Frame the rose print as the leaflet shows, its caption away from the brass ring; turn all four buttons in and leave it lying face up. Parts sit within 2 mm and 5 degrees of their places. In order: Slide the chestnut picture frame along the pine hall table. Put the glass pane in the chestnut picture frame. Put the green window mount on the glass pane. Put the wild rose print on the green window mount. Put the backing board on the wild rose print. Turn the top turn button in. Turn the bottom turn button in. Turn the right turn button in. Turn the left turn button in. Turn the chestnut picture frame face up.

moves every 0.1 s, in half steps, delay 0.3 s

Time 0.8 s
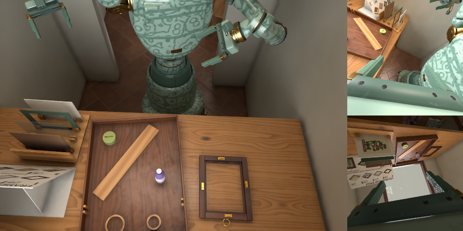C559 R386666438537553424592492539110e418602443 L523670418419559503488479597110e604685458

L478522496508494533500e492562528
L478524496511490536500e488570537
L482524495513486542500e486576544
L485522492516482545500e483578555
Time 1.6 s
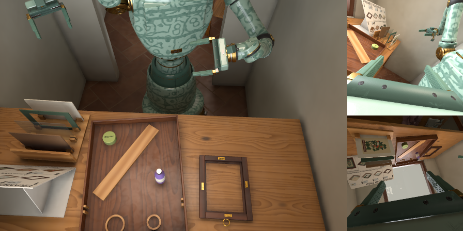C559 R386666438537553424592492539110e418602443 L515679416401517497491462592110e600710470

L538550480534458550500e469564604
L550562479537454547500e466554610
L562576483540450544500e466544615
L572594491546448541500e466532621
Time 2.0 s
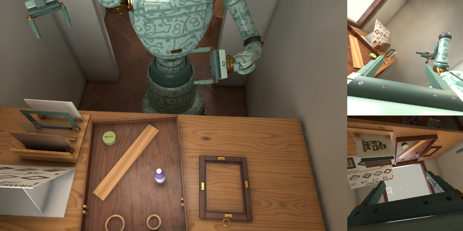C559 R386666438537553424592492539110e418602443 L517687412405483474488441580110e595725488

L580610501549446537500e464520624
L584620516550446533500e464508622
L585628533552446526500
L584634550553448522500
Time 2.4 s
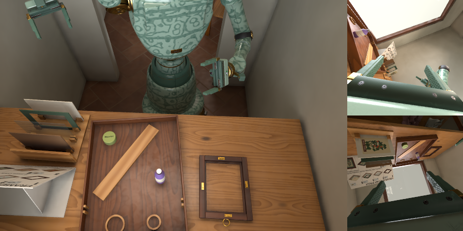C559 R386666438537553424592492539110e418602443 L530703409430469436487417554110e588735512

L581636567551450518500
L577630581552452514500
L570622592552456512500e475464589
L559612599548460508500e470462580
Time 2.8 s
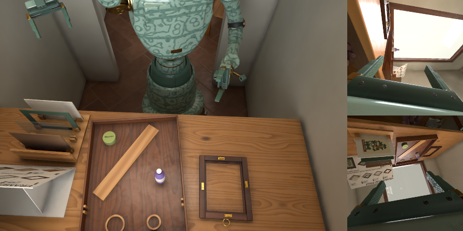C559 R386666438537553424592492539110e418602443 L548730415466489407493401514110e582734538

L550600604545464505500e473460571
L543582602540468502500e481460560
L537570595536474502500
L529556583531478499500
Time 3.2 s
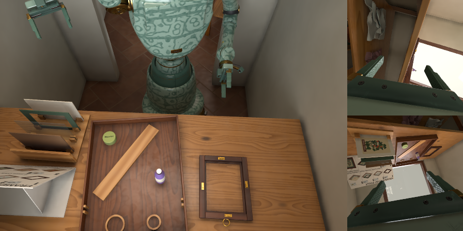C559 R386666438537553424592492539110e418602443 L563756434497524403503403476110e576727558

L523540570525482499500
L514528554519488501500
L508518535513492500500
L505508517
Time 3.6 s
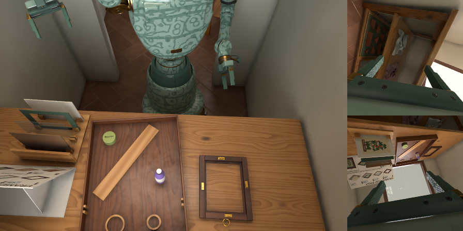C559 R386666438537553424592492539110e418602443 L572772455515549414511413453110e572718569

hold
L500500500
hold
hold
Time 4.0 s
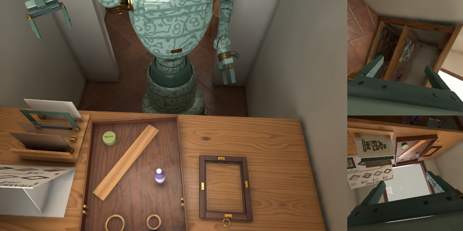C559 R386666438537553424592492539110e418602443 L574776463521557420515418445110e571715573

B502501502
B507506507
B514514514
B521521522
R506498498 B526526528
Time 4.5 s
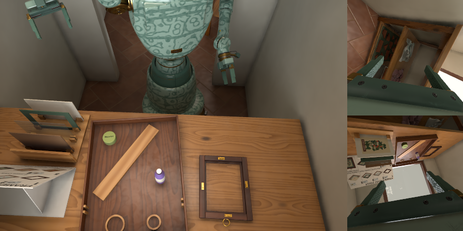C559 R386666437538553424591492540110e419602443 L575776463521557420515418445110e571715573

B529529531
B529529532
B528527530
B524524525
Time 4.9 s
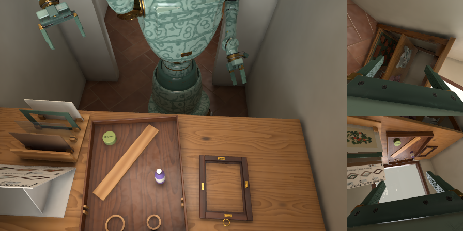C559 R404666423543553427589492546110e433602433 L590776462527557422519418447110e578715571

B519518519
B511510512
hold
hold
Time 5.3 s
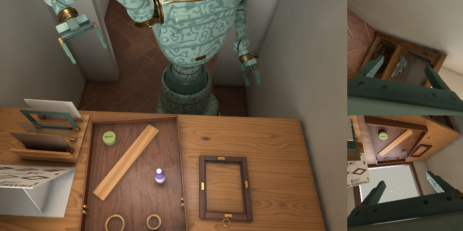C559 R426666408548554431584492553110e455602420 L608776462533557424523418448110e587715570

hold
hold
hold
R498500502
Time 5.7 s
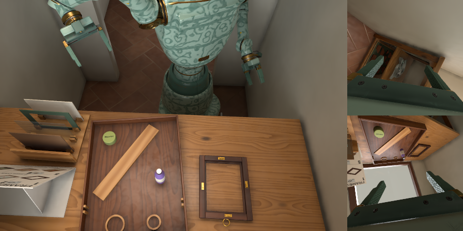C559 R429666406550553431584492554110e461602417 L611776463534557425524418449110e589715570

R497504506502498502500
R497510510507496505500
R496516515511494509500e499518478
R493522521515492510500e496526470
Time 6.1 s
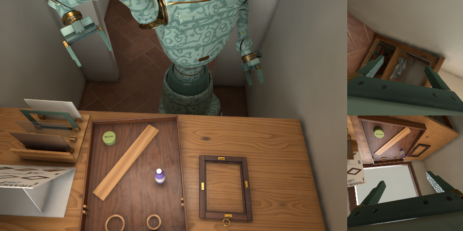C559 R429666406550553432584492554110e460602417 L611776463534557425524418449110e589715570

R489526528518490512500e494528468
R488528536522488513500e494534467
R486530546526484515500e493540461
R484528552530482516500e491550457
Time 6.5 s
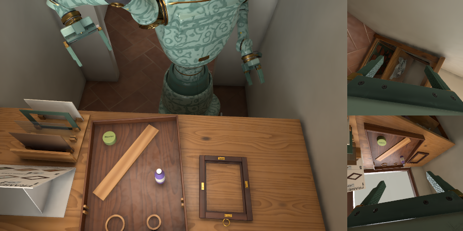C559 R428670410549562439581492558110e460605413 L611776463534557425524418449110e589715570

R483524561534480514500e488556455
R482520569538478513500e484564456
R483512577542478511500e483568458
R486500582545478506500e479576460
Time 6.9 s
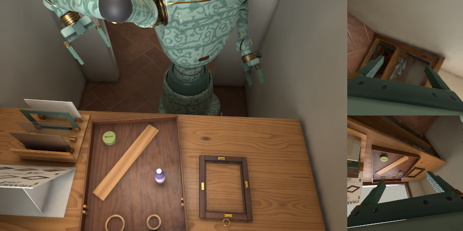C559 R425676420548578459575488565110e458613405 L611776463534557425524418449110e589715570

R489488586549480502500e473584463
R492476586552482500500e470588469
R498462583556488495500e467596474
R503450576559496491500e458602485
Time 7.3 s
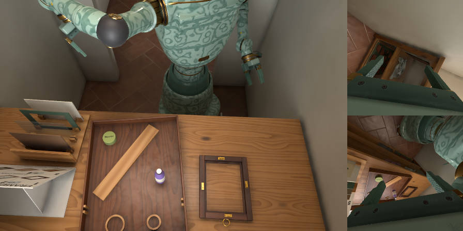C559 R422677437546588493565471570110e454628396 L611776463534557425524418449110e589715570

R510438567561504490500e455598495
R519426556561510488500e450594506
R527416543559516489500e446592517
R535408524559522489500e445586525
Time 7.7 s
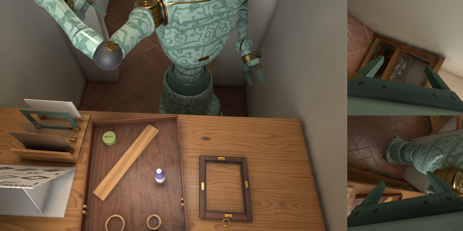C559 R422668454550581532559442556110e447647391 L611776463534557425524418449110e589715570

R541404503557528491500e440576536
R546406482556532493500e437568546
R554410461552538498500e436556552
R557420441548542500500e438542556
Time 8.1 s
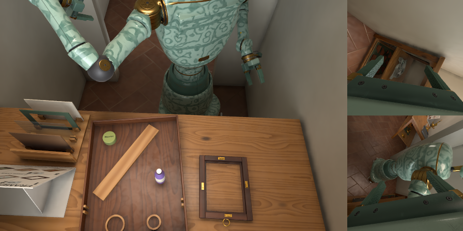C559 R429649461561558555559421518110e436666394 L611776463534557425524418449110e589715570

R561434422545544506500e439530560
R561452406542546511500e443516561
R560472396538548517500e445500561
R555492388535548524500e451490557
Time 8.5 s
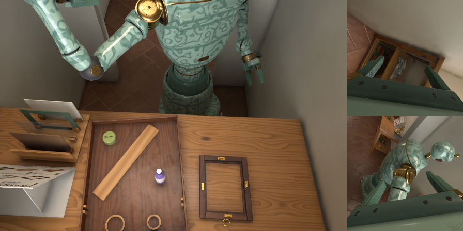C559 R440631450576537553557423472110e422678405 L611776463534557425524418449110e589715570

R548510385532548530500e456478552
R542528384529546537500e463468545
R533544391525542541500e469460540
R523558396524538543500e476454531
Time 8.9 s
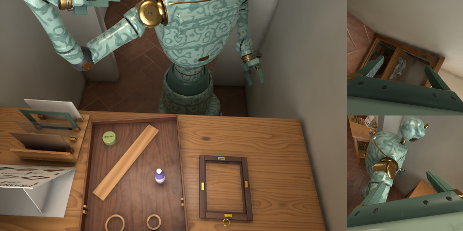C559 R452627427586537536552444435110e411679417 L611776463534557425524418449110e589715570

R516568403522534546500e484454520
R507576410518530548500e491454511
R498578422516524548500e495454507
R494580432516520548500
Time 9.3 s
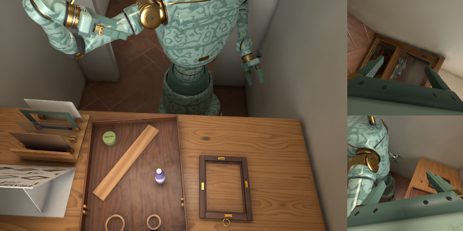C559 R458638404579558521543473414110e404671426 L611776463534557425524418449110e589715570

R489580443514516547500
R484576452512512545500
R479570458509508543500e510464487
R478566466509504541500e515472478
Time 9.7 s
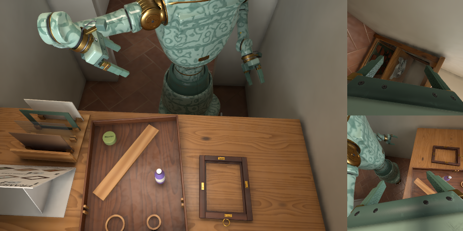C559 R458655388557580519534498406110e403660427 L611776463534557425524418449110e589715570

R480560472509502537500
R481554476508502533500
R480546482508500529500
R482540486505498526500e514488482
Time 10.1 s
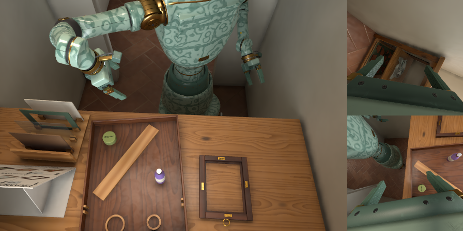C559 R454670380532592525528516405110e405653425 L611776463534557425524418449110e589715570

R485532490505498522500e512492484
R487526492504498518500e510494487
R489518495503498512500e507496491
R494512497503500508500e505498493
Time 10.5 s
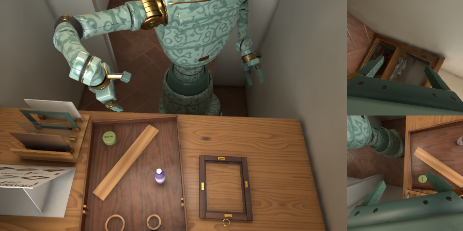C559 R450680376512595530524527407110e408648421 L611776463534557425524418449110e589715570

R498504498500500504500
R500500500
hold
hold
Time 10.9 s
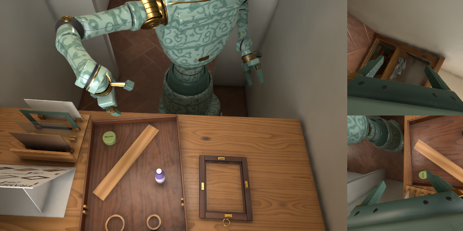C559 R448684375504594533523531408110e410647419 L611776463534557425524418449110e589715570

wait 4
R500498502
hold
hold
hold
R500500500
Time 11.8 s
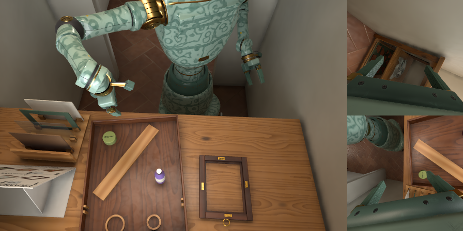C559 R448683375504595532523531408110e410647419 L611776463534557425524418449110e589715570

R500502500500500498500
R498506500499498494500
R496512500499498490500e493508507
R498516498498498486500e491510509
R500520498498498482500e488516514
R504524498497498478500e486520516
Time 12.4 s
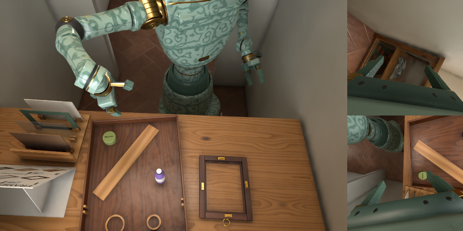C559 R448685375506594532525530408110e410648419 L611776463534557425524418449110e589715570

R510528497495498472500e486526516
R519530494494500467500e484532520
R531532488493502461500e486540518
R542532483490504455500e490544513
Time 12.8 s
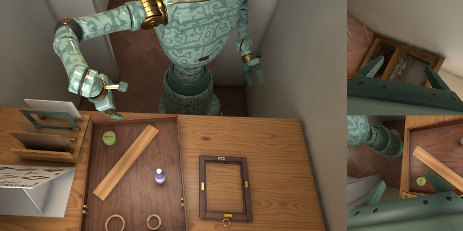C559 R448689374519593531530524408110e407651422 L611776463534557425524418449110e589715570

R556530477490508449500e491550509
R571522471491512445500e495552509
R584512465493516440500e497526504
R595500456494522436500e505566495 Le500498498
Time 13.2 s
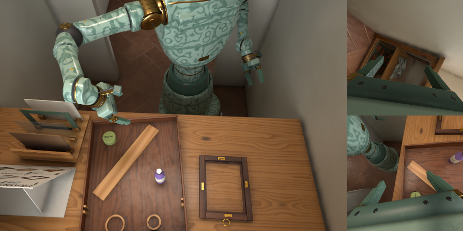C559 R455696371547584525533509406110e404659425 L611776463534557425524418449110e589715570

R603486449496526434500e515586488
R631474433501530423500e529600472
R647464417508536420500e539582459
R627460418518538433500e539554461
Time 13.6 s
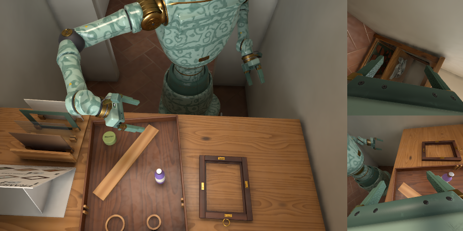C559 R470698365578561513522494403110e404665426 L611776463534557425524418449110e589715570

R609458424525538442500e541540461
R607462422532538448500e549532456
R609476420541536457500e556522449
R611492424546534468500e562512446
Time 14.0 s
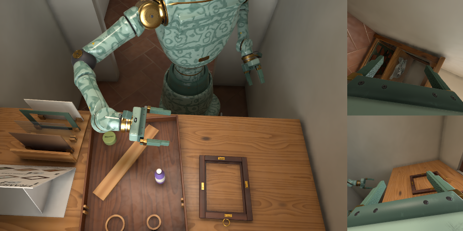C559 R498691348599513493493498400110e411683418 L611776463534557425524418449110e589715570

R615506433550532480500e566500445
R612522448553530491500e566488446
R608540460553528504500e566476447
R601554471552526514500e568464449
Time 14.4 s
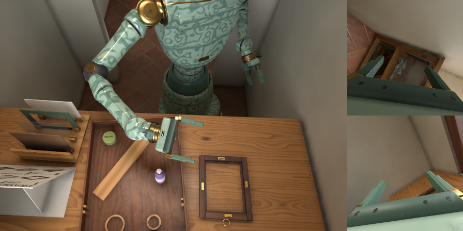C559 R521688332594491468473532409110e424688407 L611776463534557425524418449110e589715570

R587562483547524524500e567452455
R566570496542524533500e564444460
R543572503537526542500e560438466
R519570504534526546500e557432473
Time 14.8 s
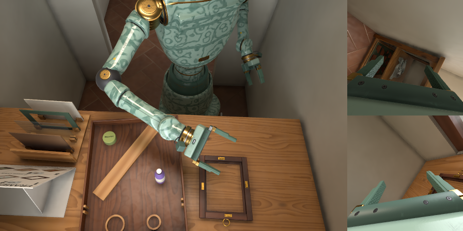C559 R544697323586510450455561435110e438683395 L611776463534557425524418449110e589715570

R495560505528524547500e552428479
R472550503520526550500e549430486
R456538499516526550500e545430492
R443526499512526547500e540432497
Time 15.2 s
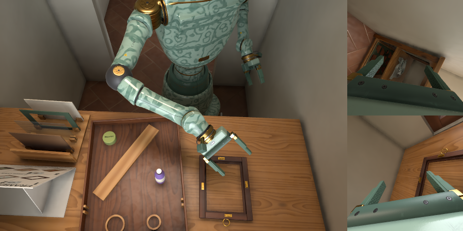C559 R551712324568547443428558462110e451671388 L611776463534557425524418449110e589715570

R435512496507526543500e532434502
R433502494505524540500e529442504
R435494494504522536500e529452504
R441488495504520532500e521458507
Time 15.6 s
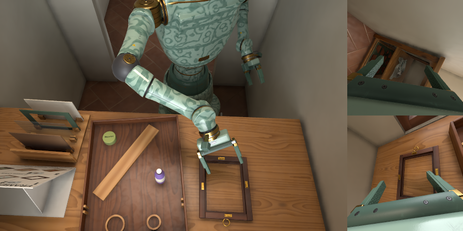C559 R541720324536571440407532483110e460656386 L611776463534557425524418449110e589715570

R449486496501516526500e517468506
R460486499500512518500e513470506
R472490499502510514500
R484492500
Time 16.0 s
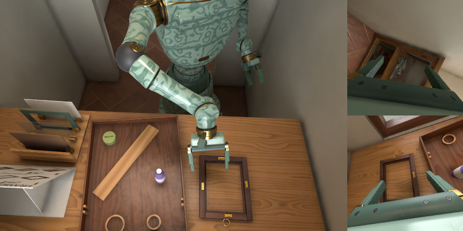C559 R527718322508578438400509499110e465646387 L611776463534557425524418449110e589715570

hold
hold
hold
R505508491498500500497e503516496
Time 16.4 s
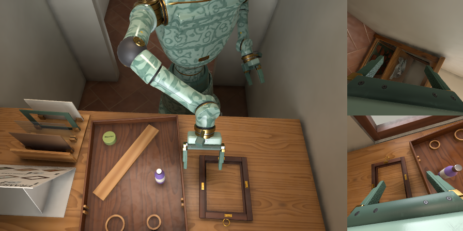C559 R522716322498579439400500504110e467641388 L611776463534557425524418449110e589715570

R510518481e507538489
R514538466500500500460e514558486
R517552456500500500460e527568487
R517560456498500500460e537562491
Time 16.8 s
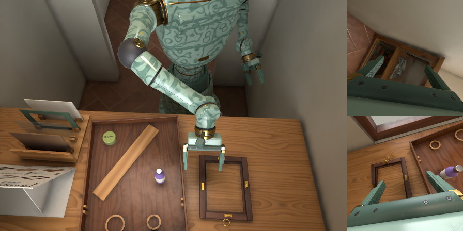C559 R522717321497579438400500504110e467642388 L611776463534557425524418449110e589715570

R513558462498500500460
R509542475498498500480
R506526487
R503510496500500498500
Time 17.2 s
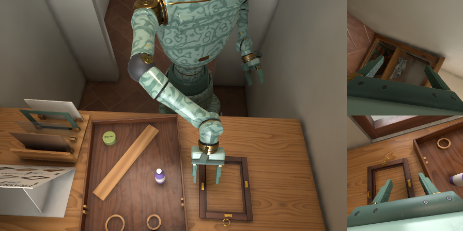C559 R525729312496579439400499505057e473655385 L611776463534557425524418449110e589715570

hold
hold
R498500500
hold
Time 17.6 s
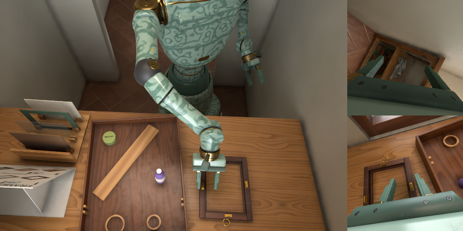C559 R527734310497579439400500504050e478661385 L611776463534557425524418449110e589715570

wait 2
R498508498
R495518495
R493534489500500502500
R488548485
R488552487
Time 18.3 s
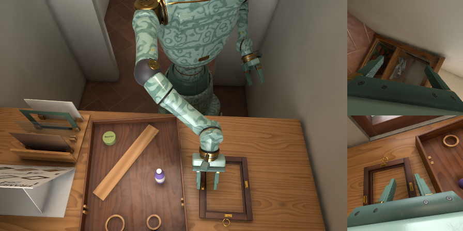C559 R526734309497579438400500504050e477662385 L611776463534557425524418449110e589715570

R491546489502500500500
R495530495
R500516498
R500506500
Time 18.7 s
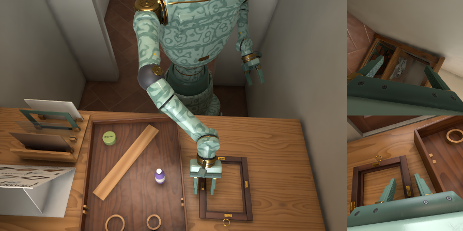C559 R524744307496579439400499504050e480669386 L611776463534557425524418449110e589715570

hold
hold
R500500502500500500460
R500500502500500500460
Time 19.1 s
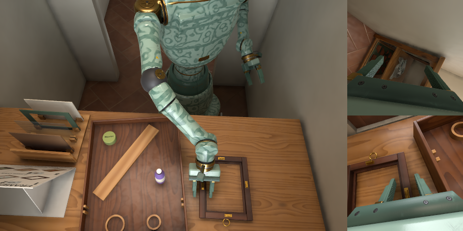C559 R524748306496580440400499504050e482672386 L611776463534557425524418449110e589715570

R500498500500500500460
R500498500500500500479
hold
hold
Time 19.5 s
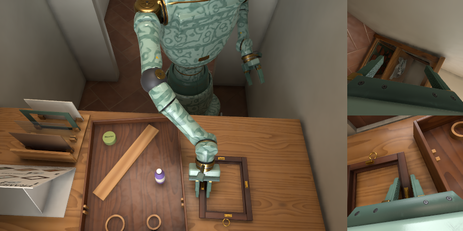C559 R523749306496580439400499504020e481672386 L611776463534557425524418449110e589715570

R502498502500496500500
R509498505500488500500
R519498508500474500500e486490498
R528498511500464500500e481490496
R532496514500456500500e475494497
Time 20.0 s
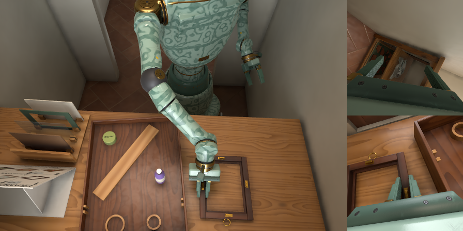C559 R524748306497580439400499502020e481672386 L611776463534557425524418449110e589715570

R536498518500450498500e476498499
R539496519500448498500
R539498523500450498500
R540498527500450500500
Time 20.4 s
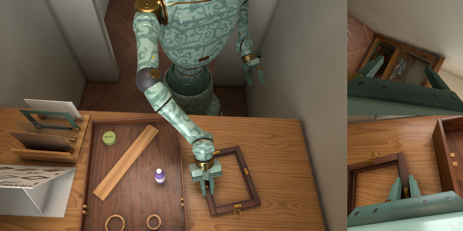C559 R530748308515580441404498474020e477671385 L611776463534557425524418449110e589715570

R538498530500450500500
R536498534500448498500
R535500538500448498500
R533500542500450500500
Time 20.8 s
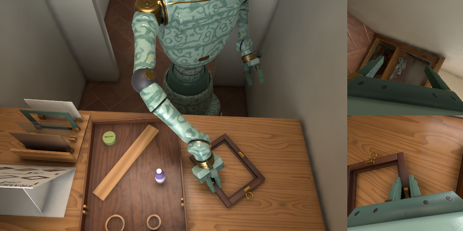C559 R539748313536580452421499439020e474672386 L611776463534557425524418449110e589715570

R532500546500450500500
R528500551500448500500
R525500553500450500500
R523500552500454500500
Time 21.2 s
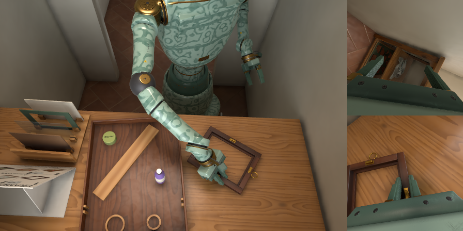C559 R547748322552580469449500414020e471678386 L611776463534557425524418449110e589715570

R518500548500458500500
R513500537500470500500
R507500523500482500500e504500500
R503500512e502498498
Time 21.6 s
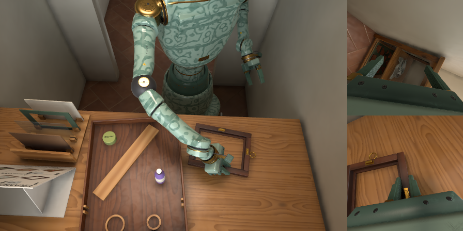C559 R552748333559580490483500401020e471683388 L611776463534557425524418449110e589715570

R500500504500496500500e502500498
hold
R498500500
R498500500500500500500
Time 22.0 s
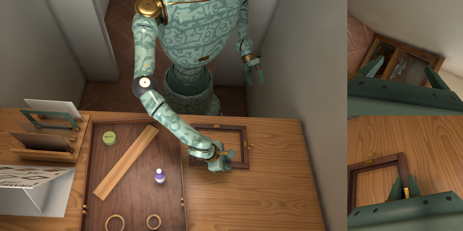C559 R553748337560580497495500400020e472684388 L611776463534557425524418449110e589715570

hold
R498500500500500500519
hold
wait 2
R500494502
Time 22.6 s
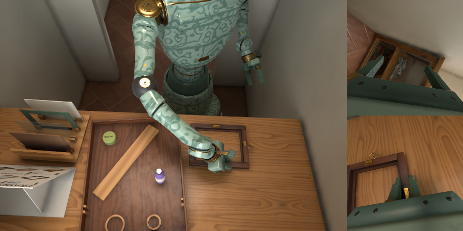C559 R553749337560580498496501400029e472684388 L611776463534557425524418449110e589715570

R500484502
R488470501500500502500
R468458506501500508500
R439454510502500514497
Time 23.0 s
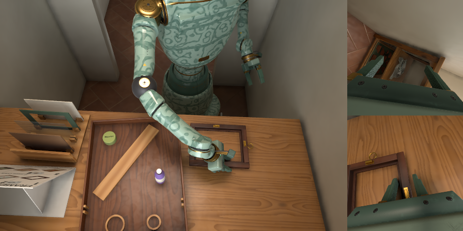C559 R553748337560580498496501400039e472684388 L611776463534557425524418449110e589715570

R411456513502500518500
R387460518503500524500e420444506
R375464519501500528500
R371464520501500528497
